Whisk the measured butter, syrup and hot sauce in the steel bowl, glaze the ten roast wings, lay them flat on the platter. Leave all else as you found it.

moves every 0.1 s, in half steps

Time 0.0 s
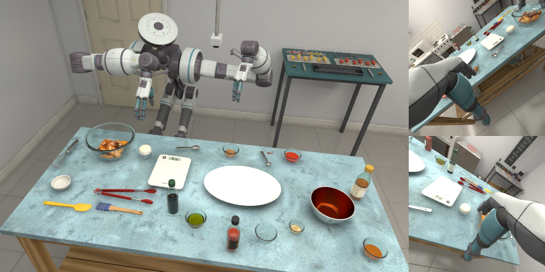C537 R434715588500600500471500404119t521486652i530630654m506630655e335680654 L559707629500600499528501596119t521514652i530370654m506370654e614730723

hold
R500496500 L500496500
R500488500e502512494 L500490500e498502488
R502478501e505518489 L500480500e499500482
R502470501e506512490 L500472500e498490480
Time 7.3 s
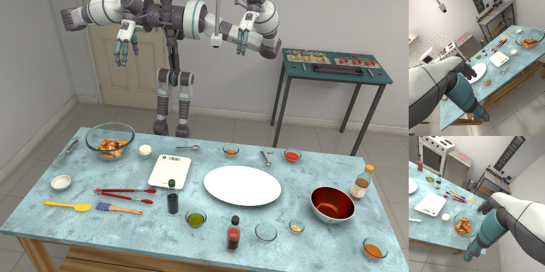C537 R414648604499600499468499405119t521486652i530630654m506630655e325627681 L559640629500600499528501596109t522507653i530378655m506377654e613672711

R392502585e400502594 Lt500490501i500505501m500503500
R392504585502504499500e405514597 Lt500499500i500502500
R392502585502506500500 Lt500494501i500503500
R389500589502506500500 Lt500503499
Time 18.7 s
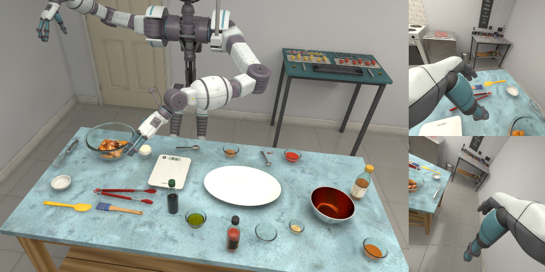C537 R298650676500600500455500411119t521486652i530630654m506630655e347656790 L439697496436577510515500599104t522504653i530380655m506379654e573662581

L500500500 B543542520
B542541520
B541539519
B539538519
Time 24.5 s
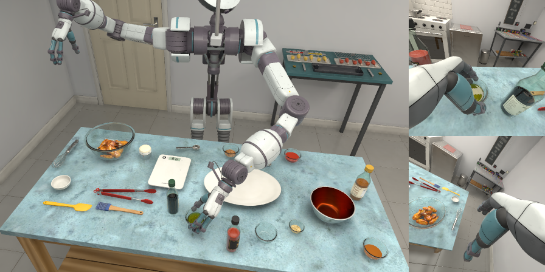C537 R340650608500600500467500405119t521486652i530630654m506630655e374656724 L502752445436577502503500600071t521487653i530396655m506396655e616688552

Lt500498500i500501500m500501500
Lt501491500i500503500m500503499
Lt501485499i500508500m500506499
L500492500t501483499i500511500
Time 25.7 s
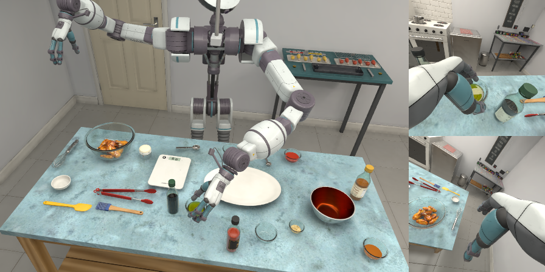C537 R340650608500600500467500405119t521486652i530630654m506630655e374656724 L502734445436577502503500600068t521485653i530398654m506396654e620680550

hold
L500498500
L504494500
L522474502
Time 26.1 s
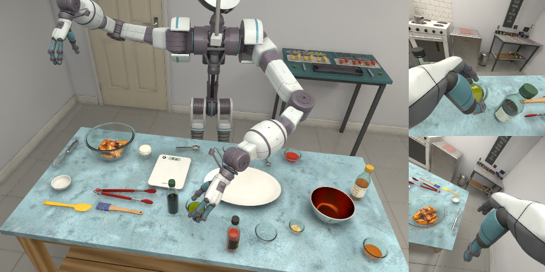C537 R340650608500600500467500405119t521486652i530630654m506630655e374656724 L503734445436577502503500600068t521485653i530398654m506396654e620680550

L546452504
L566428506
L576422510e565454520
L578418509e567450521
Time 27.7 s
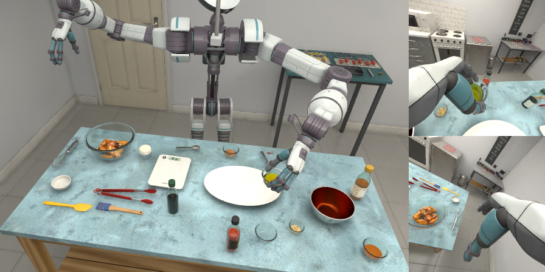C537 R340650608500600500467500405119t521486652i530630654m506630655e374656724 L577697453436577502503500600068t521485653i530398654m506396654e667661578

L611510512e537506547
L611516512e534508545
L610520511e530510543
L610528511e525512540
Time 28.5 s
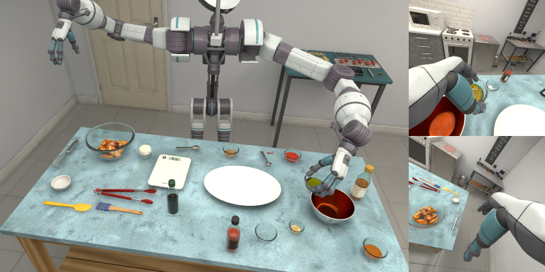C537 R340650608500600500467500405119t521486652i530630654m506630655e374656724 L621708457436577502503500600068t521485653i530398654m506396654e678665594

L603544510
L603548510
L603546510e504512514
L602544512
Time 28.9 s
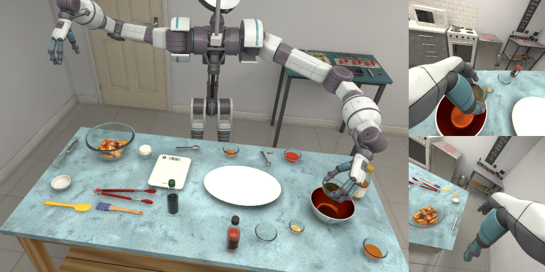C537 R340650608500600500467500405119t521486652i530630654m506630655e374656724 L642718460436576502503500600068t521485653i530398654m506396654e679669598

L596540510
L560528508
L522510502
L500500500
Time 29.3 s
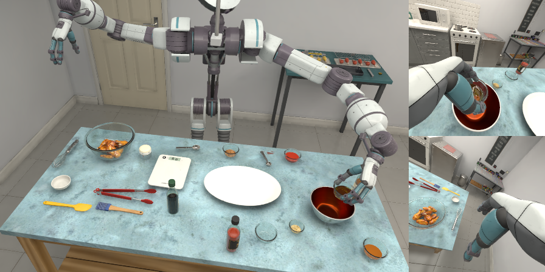C537 R340650608500600500467500405119t521486652i530630654m506630655e374656724 L652722461435576502503500600068t521485653i530398654m506396654e678672598

L498498499501498498500
hold
hold
hold
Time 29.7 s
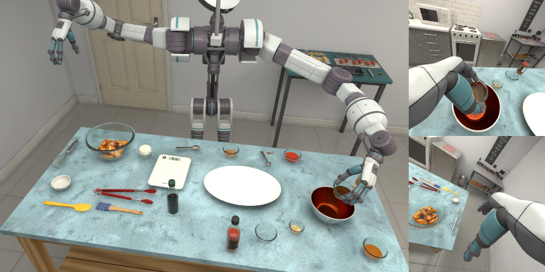C537 R340650608500600500467500405119t521486652i530630654m506630655e374656724 L652722461436577502502500600068t521485653i530398654m506396654e678672598

hold
hold
hold
hold
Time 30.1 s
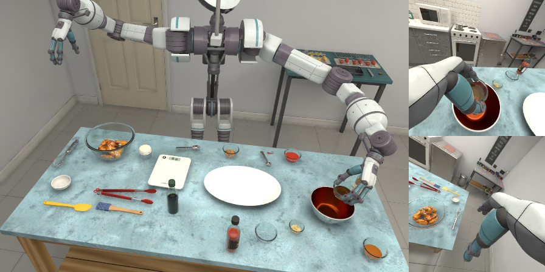C537 R340650608500600500467500405119t521486652i530630654m506630655e374656724 L652722461436577502502500600068t521485653i530398654m506396654e678672598

L503502502
L530514504499500495500
L554524506498500487500
L553524505500500477500
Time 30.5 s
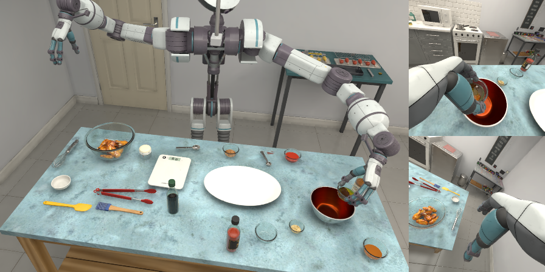C537 R340650608500600500467500405119t521486652i530630654m506630655e374656724 L659726462440580501502500600068t521485653i530398654m506396654e678672598

L528514503499500469500
L506504501499500462500e513464510
L495502501498502457500
L488498500499502455500
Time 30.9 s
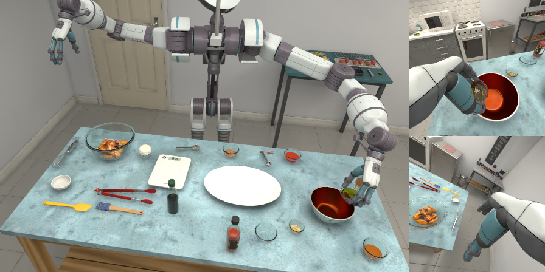C537 R340650608500600500467500405119t521486652i530630654m506630655e374656724 L662728462463593501503500600068t521485653i530398654m506396654e680666600

L487504502499500458500
L488502500499500458500
L490500501498500457500
L488502500498502457500
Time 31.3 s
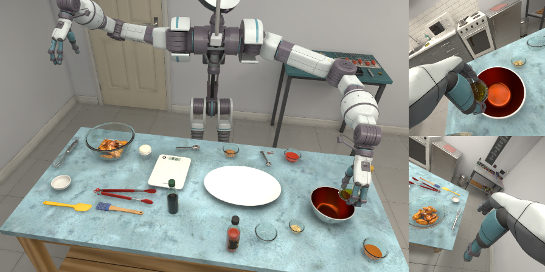C537 R340650608500600500467500405119t521486652i530630654m506630655e374656724 L661729462492600500502500600068t521485653i530398654m506396654e682662600

L486500501499502458500
L484500500499500458500
L484498500499500458500e494488483
L483502502499502458500e492490479
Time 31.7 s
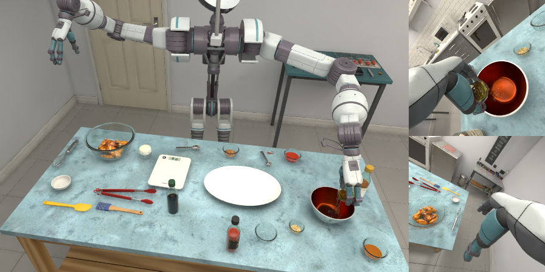C537 R340651608500600500467500405119t521486652i530630654m506630655e374656724 L659729462521598499502500600068t522485653i530398654m506396654e681659598

L484502500499502458500
L482498499498500457500
L481500500498500457500
L480504502500500456500
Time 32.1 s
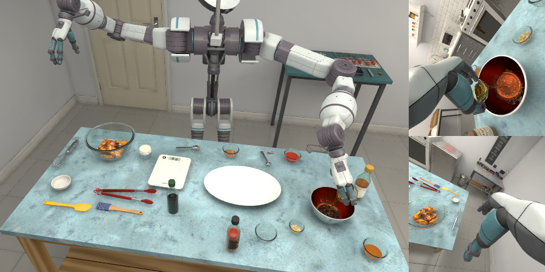C537 R340650608500600500467500405119t521486652i530630654m506630655e374656724 L657729462548588498502501600068t522485653i530398654m506396654e678659593

L483504502500500456500
L481506500500500456500
L481506500499502458500e473506463
L481508500499500458500e471506462
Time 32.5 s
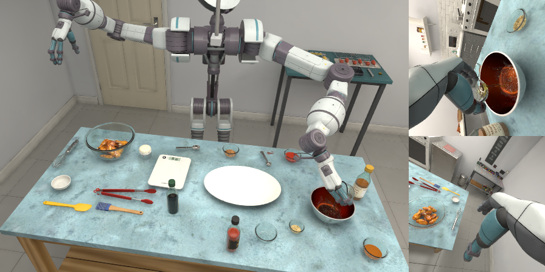C537 R340650608500600500467500405119t521486652i530630654m506630655e374656724 L654729462571570497503501600068t522485653i530398654m506396654e673661586

L483506502501500459500
L486506501500500465500
L490502501500500472500
L495502501500500484500
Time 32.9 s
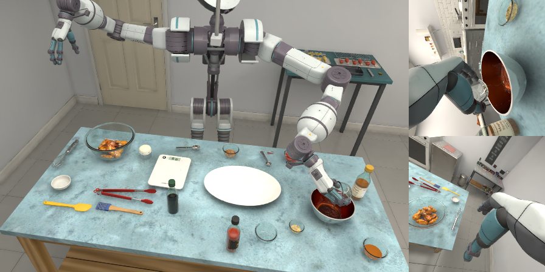C537 R340650608500600500467500405119t521486652i530630654m506630655e374656724 L652729462585552498502500600068t522485653i530398654m506396654e668663580

hold
hold
hold
hold
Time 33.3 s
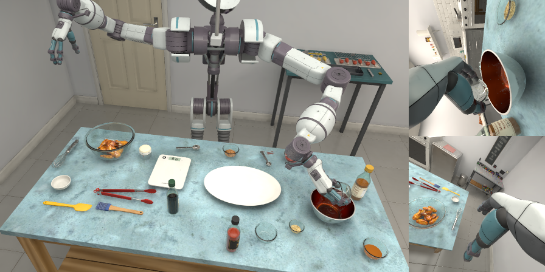C537 R340650608500600500467500405119t521486652i530630654m506630655e374656724 L653729462586551498502500600068t522485653i530398654m506396654e668664580

hold
hold
hold
hold
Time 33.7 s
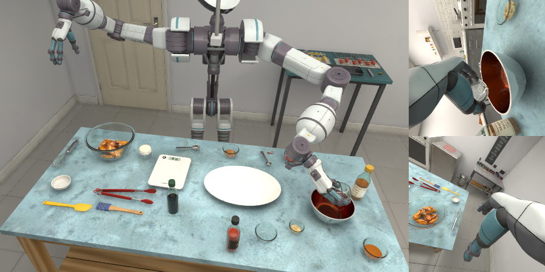C537 R340650608500600500467500405119t521486652i530630654m506630655e374656724 L652729462586551498503500600068t522485653i530398654m506396654e668664580

hold
hold
Lt502482498i499511499m501507499
hold
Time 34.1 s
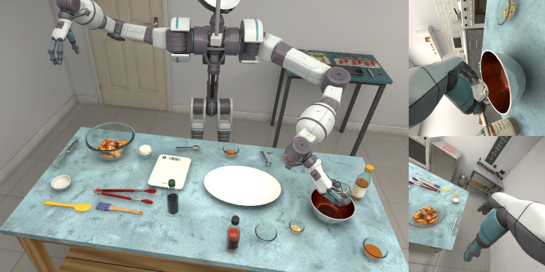C537 R340650608500600500467500405119t521486652i530630654m506630655e374656724 L652729462586551498503500600068t522485653i530398654m506396654e668664580

hold
hold
hold
hold
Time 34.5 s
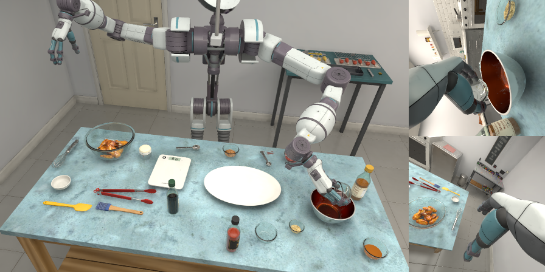C537 R340650608500600500467500405119t521486652i530630654m506630655e374656724 L652729462586551498503500600068t523485653i530398654m506396654e668664580

Lt499483499
hold
hold
hold
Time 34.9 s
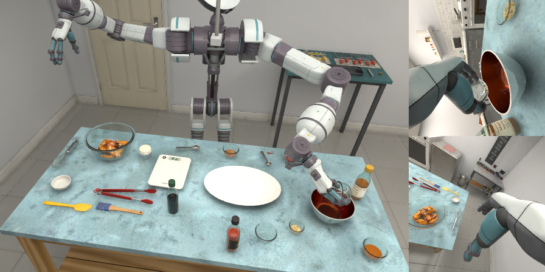C537 R340650608500600500467500405119t521486652i530630654m506630655e374656724 L652729462586551498503500600068t523485653i530398654m506396654e668664580

hold
hold
L507498500500500519500
L514494499501500538500
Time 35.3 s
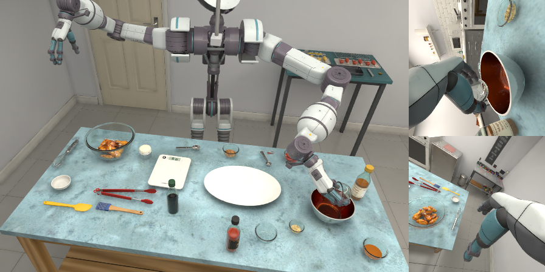C537 R339651608500600500467500405119t521486652i530630654m506630655e374656724 L653729462582558498503500600068t523485653i530398654m506396654e668664580

L525490501501500554500e540478547
L527492502503500562500
L531492499503498567500
L529492498502498568500
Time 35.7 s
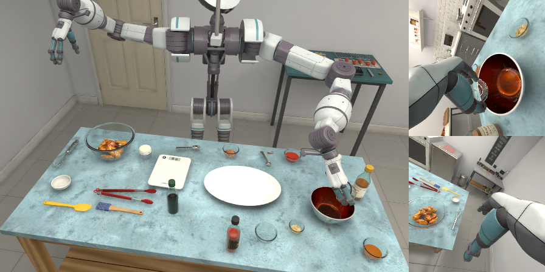C537 R340650608500600500467500405119t521486652i530630654m506630655e374656724 L657729462552586500502499600068t523485653i530398654m506396654e676660590

L529492498500498567500
L528490500500500567500t499482498i499510500
L526488499500500567500
L526488499500498567500e514500524
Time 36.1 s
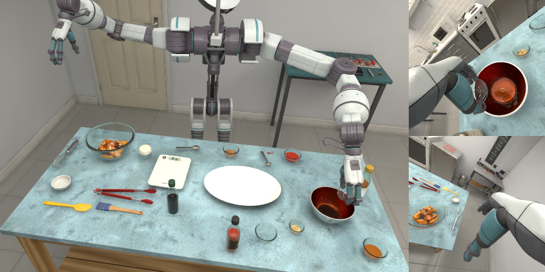C537 R340650608500600500467500405119t521486652i530630654m506630655e374656724 L660728462509600500503500600068t522485653i530398654m506396654e681660598

L523492500503498567500
L515492497502498564500
L478488494499500553500
L434476489498500538500
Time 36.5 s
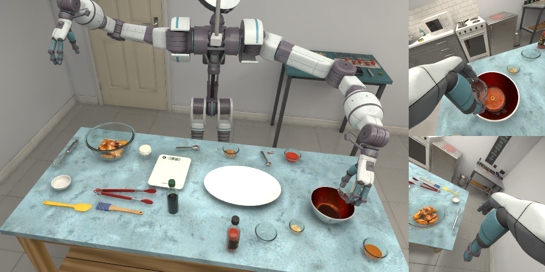C537 R340650608500600500468500405119t521486652i530630654m506630655e374656724 L657726461469595501503500600068t521485653i530398654m506396654e681663600

L396464487500500523500
L377460488502500513500e491490481
L367460489501500510500e489486475
L368458487499500509500e486488473
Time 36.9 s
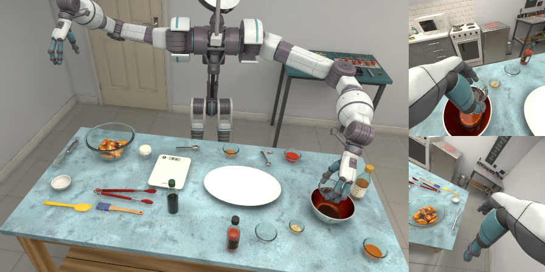C537 R339651608500600500467500405119t521486652i530630654m506630655e374656724 L632718459460592501503500600067t521485653i530398654m506396654e680662596

L373460488500500507500e482492468
L374462486500500507500e477494463
L371470487502500508500e473496459
L366470486499500509500e471498455
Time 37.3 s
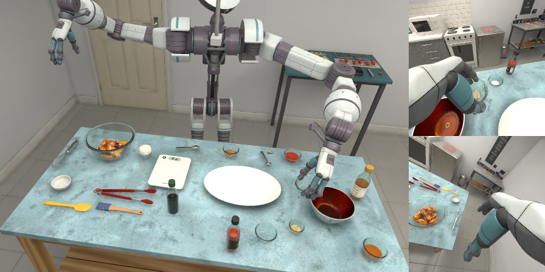C537 R340650608500600500467500405119t521486652i530630654m506630655e374656724 L606711456455589502503500600067t521485653i530398654m506396654e675661589

L366472486499500509500e465500454
L366480486499500509500e459502451
L366484486499500509500e455502446
L366492486500500507500
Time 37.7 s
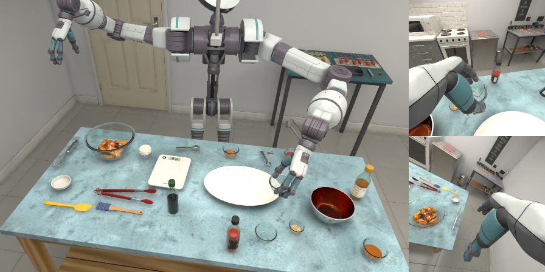C537 R340650608500600500467500405119t521486652i530630654m506630655e374656724 L579707453450587501502500600067t521485653i530398654m506396654e667661579

L365498488500500507500
L365494485499500509500e442510445
L366506486499500509500e437512445
L368516487499500509500e434518447
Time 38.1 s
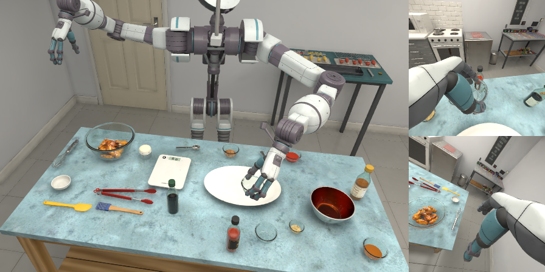C537 R340650608500600500467500405119t521486652i530630654m506630655e374656724 L552707450445584502503500600067t521485653i530398654m506396654e656663568

L370530488499500509500e430528449
L373544488499500509500e426534452
L380560487499500509500e425542458
L386572489499498509500e424550464
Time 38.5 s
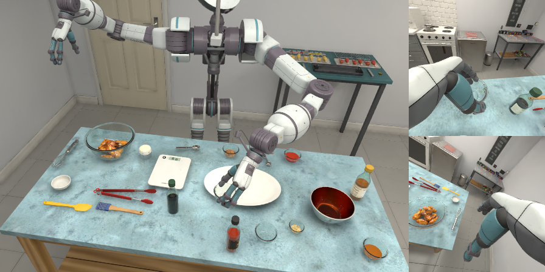C537 R340650608500600500467500405119t521486652i530630654m506630655e374656724 L526717447440580502503500600067t521485653i530398654m506396654e641669558

L392578490498498508500e422554470
L397586493499500506500e420558474
L414586493499500506500e427556482
L431580492499498506500e437550488
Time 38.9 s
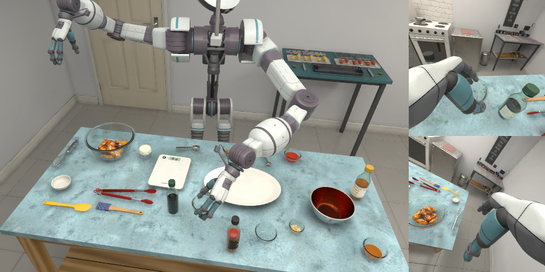C537 R340650608500600500467500405119t521486652i530630654m506630655e374656724 L506733446437578502503500600067t521485653i530398654m506396654e625680552

L457576493500498504500
L479572499
L497566501
L500552500
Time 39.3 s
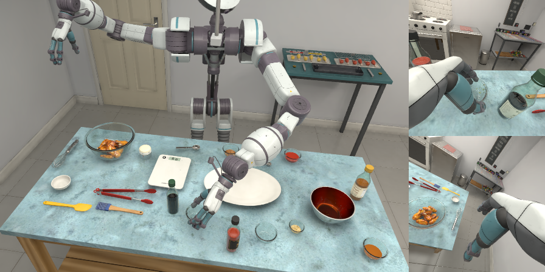C537 R340650608500600500467500405119t521486652i530630654m506630655e374656724 L502747445436577502503500600067t521485653i530398654m506396654e617688552

L502542501
L503530499
L503516499
L500506500
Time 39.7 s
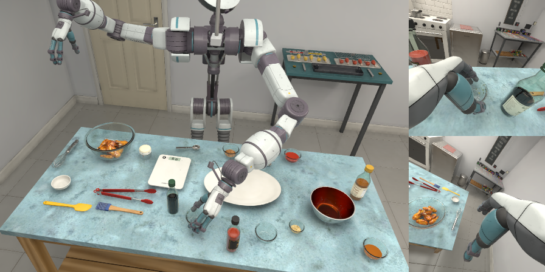C537 R340650608500600500467500405119t521486652i530630654m506630655e374656724 L502752445436577502503500600067t522485653i530398654m506396654e616691553

hold
hold
hold
Lt500491500i500505500m500504500
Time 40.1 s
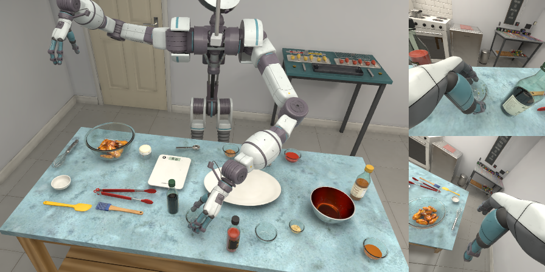C537 R340650608500600500467500405119t521486652i530630654m506630655e374656724 L502752445436577502503500600067t522484653i530398654m506396654e616691553

Lt499500500i500501500m500500501
Lt500501500i500499500m500499500
hold
Lt500500499i500499500m500499499
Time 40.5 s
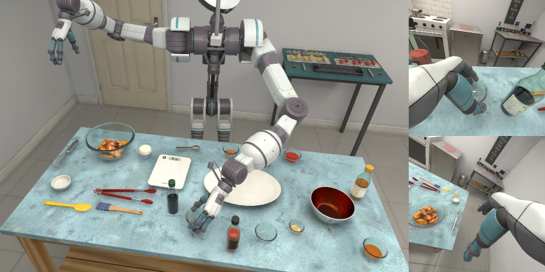C537 R340650608500600500467500405119t521486652i530630654m506630655e374656724 L502752445436577502502500600071t522487653i530396655m506394654e616692553

Lt500501500i500499500m500498500
Lt500505500i500495500m500495500
Lt499510500i500492500m500492500
Lt499511500i500490500m500490500
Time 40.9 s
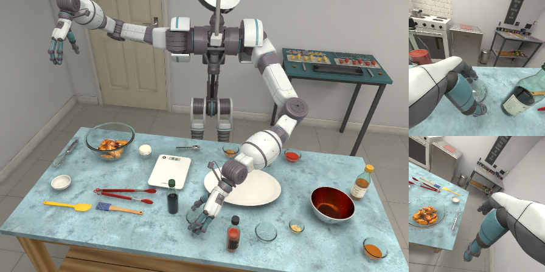C537 R340650608500600500467500405119t521486652i530630654m506630655e374656724 L502752445436577502502500600084t521494653i530390655m506388654e616692553

Lt500511500i500490500m500489500
Lt500509500i500491500m500492500
Li500495500m500496500
Lm500499500
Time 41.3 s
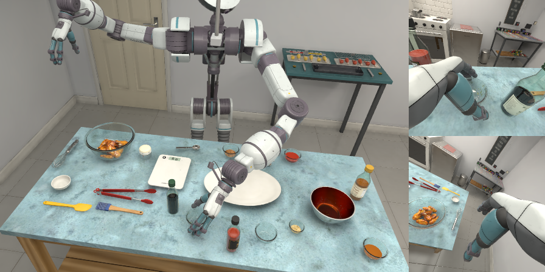C537 R340650608500600500467500405119t521486652i530630654m506630655e374656724 L502752445436577502502500600105t521504653i530380655m506379654e616692553

Lm500501500
hold
hold
hold
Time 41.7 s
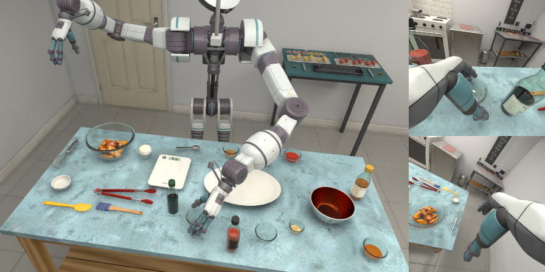C537 R340650608500600500467500405119t521486652i530630654m506630655e374656724 L502752445436577502502500600105t521505653i530380655m506380654e616692553

hold
L500484500e505486496
L500456500e513474494
L501428498e518466492
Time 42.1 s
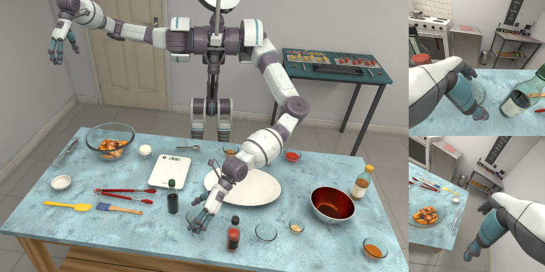C537 R340650608500600500467500405119t521486652i530630654m506630655e374656724 L502746445436577501502500600105t521505653i530380655m506380654e617689552

L502422501500498500500e517466494
L499412502500494500500e520464493
L499396502500488500500e520460493
L502382501500484500500e518458492
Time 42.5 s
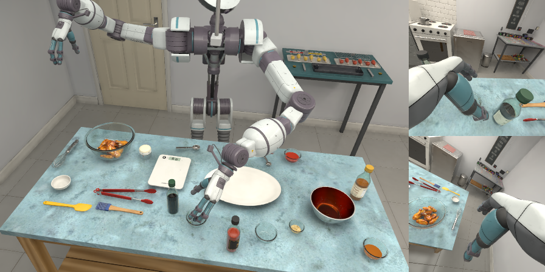C537 R340650608500600500467500405119t521486652i530630654m506630655e374656724 L502728445436577498496500600105t521505653i530380655m506380654e621682551

L504370500500480500500e517452491
L520372498500476500500e520450493
L551388493501472498500e532454500
L588414485501470498500e548464512
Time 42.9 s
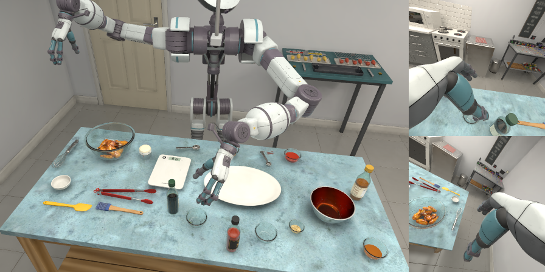C537 R339651608500600500467500405119t521486652i530630654m506630655e374656724 L509703444437577486478500598105t521505653i530380655m506380654e626673550

L613450481500472500500e560476524
L629484478500474500500e565490531
L634496474500476500500e565496536
L633498476500478500500e560496536
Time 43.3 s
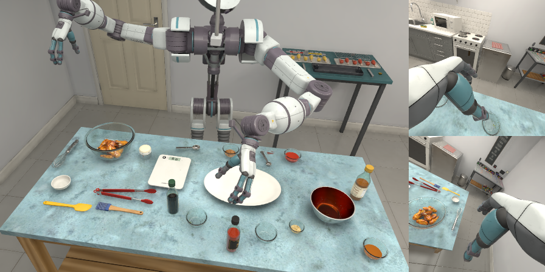C537 R340650608500600500467500405119t521486652i530630654m506630655e374656724 L535699439441576475461500592105t521505653i530380655m506380654e638670556

L633502476501476498500e555494537
L633500476501476498500e551494535
L631500475500476500500e547494535
L633504476500476500500e545496534
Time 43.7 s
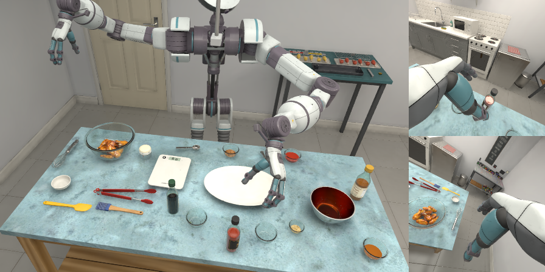C537 R340651608500600500467500405119t521486652i530630654m506630655e374656724 L562699434446577466447500584105t521505653i530380655m506380654e649669563

L631502475500476500500e542494532
L634504474501476498500e537494529
L631510475501476498500e532498528
L631512475500476500500e528500528
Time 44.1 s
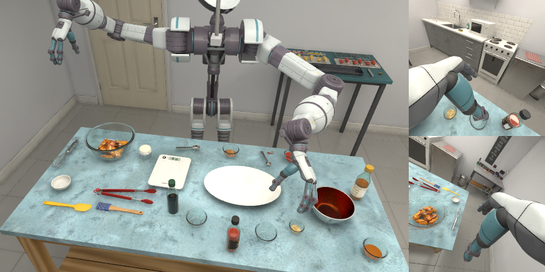C537 R340650608500600500467500405119t521486652i530630654m506630655e374656724 L589700429452577457433500575105t521505653i530380655m506380654e657668570

L630520477500476500500e522502525
L628528476498476499500e520504521
L627536477498476499500e516506516
L625542476501476498500e509510512
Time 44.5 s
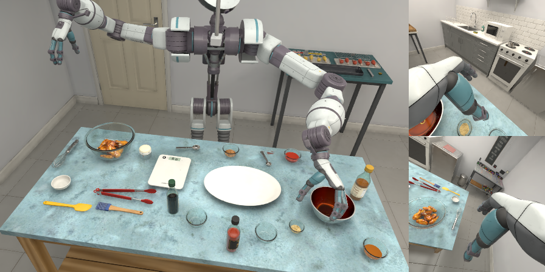C537 R340650608500600500467500405119t521486652i530630654m506630655e374656724 L615706424459577450422500563105t521505653i530380655m506380654e661668574

L625540476500474500500e505512508
L623546477498474499500e500514504
L622556479499476497500e496516500
L621552476499476497500e488516493
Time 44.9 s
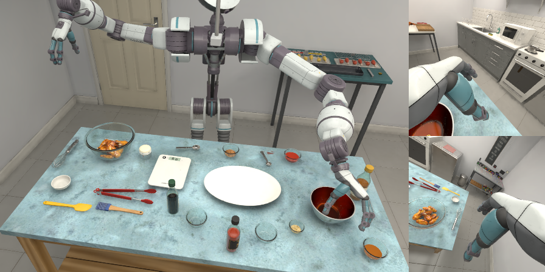C537 R340650608500600500467500405119t521486652i530630654m506630655e374656724 L640715419468577444413500549105t521505653i530380655m506380654e661671575

L621554476500476500500e482516487
L618554477500476500500e476516481
L614552476499476497500e470516476
L598546479499478497500e467514473
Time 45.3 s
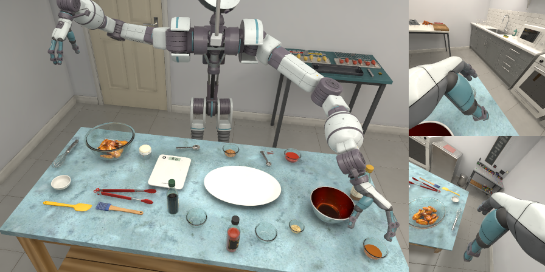C537 R340650608500600500467500405119t521486652i530630654m506630655e374656724 L665726414478577440406500535105t521505653i530380655m506380654e657674572

L576538485499482497500e469512475
L548520489498488499500
L521510496
hold
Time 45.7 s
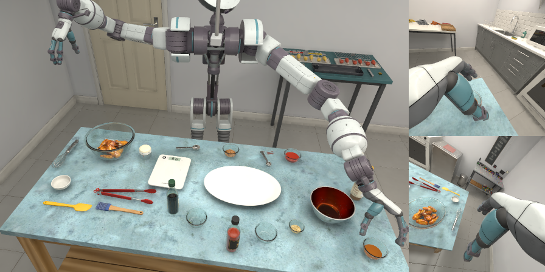C537 R340650608500600500467500405119t521486652i530630654m506630655e374656724 L674730412481576438404500528104t521505653i530380655m506380654e653675568

hold
L498498499
L499504497
L503524499
